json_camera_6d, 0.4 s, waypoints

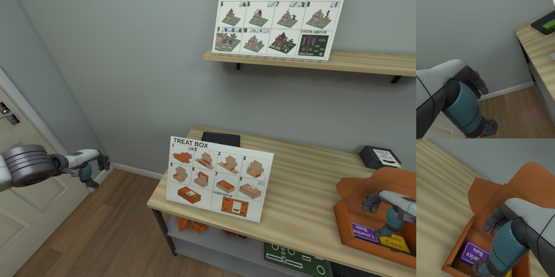R 571 279 559, -1 78 62, 34 -58 74, 67, tips 21 14 153, 30 102 155, 6 102 154. L -430 146 645, 0 72 69, 1 69 -72, 60, tips 21 -18 153, 30 -98 154, 6 -98 154. Base. Camera 706, 0 -76 -65
{"right": {"position": [0.571, 0.279, 0.559], "rotation": [-0.939, -0.222, 0.264, 0.345, -0.584, 0.735], "gripper": 0.067, "thumb": [0.021, 0.014, 0.153], "index": [0.030, 0.102, 0.155], "middle": [0.006, 0.102, 0.154]}, "left": {"position": [-0.430, 0.146, 0.645], "rotation": [1.000, -0.008, 0.013, 0.015, 0.694, -0.720], "gripper": 0.060, "thumb": [0.021, -0.018, 0.153], "index": [0.030, -0.098, 0.154], "middle": [0.006, -0.098, 0.154]}, "base": [0.000, 0.000, 0.000]}

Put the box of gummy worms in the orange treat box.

{"right": {"position": [0.422, 0.230, 0.606], "rotation": [-0.951, -0.200, 0.235, 0.305, -0.499, 0.811], "gripper": 0.068, "thumb": [0.022, 0.014, 0.153], "index": [0.030, 0.102, 0.155], "middle": [0.006, 0.102, 0.154]}, "left": {"position": [-0.430, 0.146, 0.645], "rotation": [1.000, -0.008, 0.013, 0.015, 0.694, -0.720], "gripper": 0.061, "thumb": [0.022, -0.017, 0.153], "index": [0.030, -0.099, 0.154], "middle": [0.006, -0.098, 0.154]}, "base": [0.000, 0.000, 0.000]}
